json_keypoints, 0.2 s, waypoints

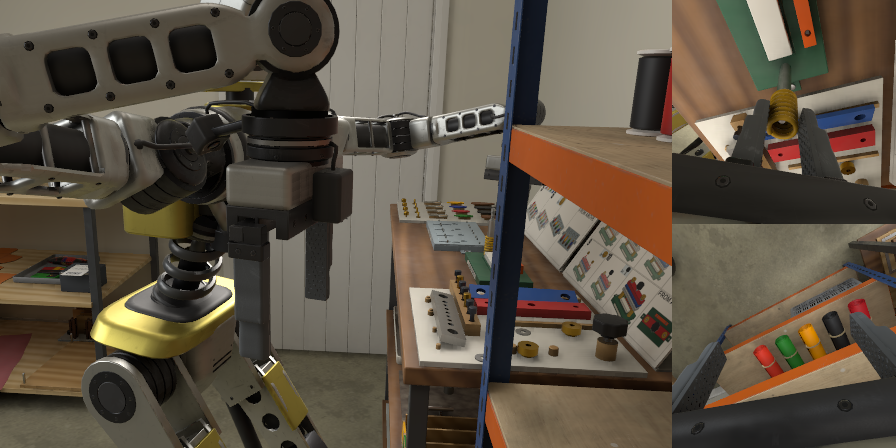R 291 -391 221, 0 0 -100, 0 100 0, 110. L 423 378 135, -4 -15 -99, 96 -26 0, 26. Base. Camera 464 -788 399, -31 92 -24, 94 33 2
{"right": {"points": [291.3, -391.4, 340.6, 291.3, -456.4, 220.6, 291.4, -326.4, 220.6]}, "left": {"points": [427.8, 396.5, 253.9, 445.3, 372.4, 135.4, 400.7, 384.6, 135.3]}, "base": [0.0, 0.0, 0.000]}

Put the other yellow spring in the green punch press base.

{"left": {"points": [427.7, 396.6, 250.8, 433.0, 375.8, 132.2, 413.1, 381.1, 132.2]}, "base": [-0.1, 0.0, 0.000]}
